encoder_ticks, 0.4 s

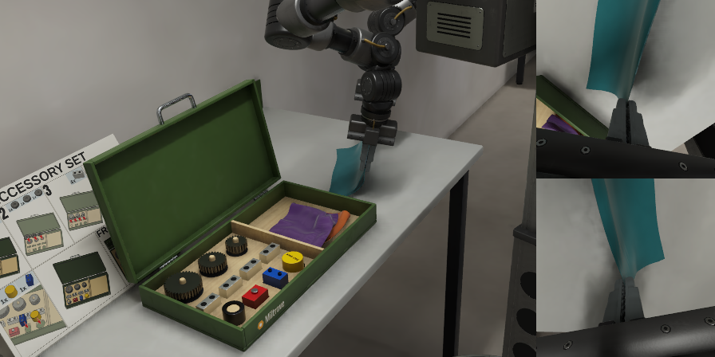R joints 71 16 -112 81 -50 -18 21, 523 -110 79, 14 12 -98, 74 64 19, 2. L joints 69 1 -121 102 -74 -33 147, 357 83 79, 14 12 -98, -74 -64 -19, 2. Torso joints 945. Base. Camera -640 1110 795, 72 -53 -46, -62 -78 -9
2852,2233,778,2972,1478,1838,2285,2,2832,2054,669,3211,1211,1669,3722,2,945,0,0,2048

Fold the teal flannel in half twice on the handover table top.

2825,2263,750,2999,1547,1802,2262,0,2790,2005,645,3162,1197,1637,3752,0,945,0,0,2048
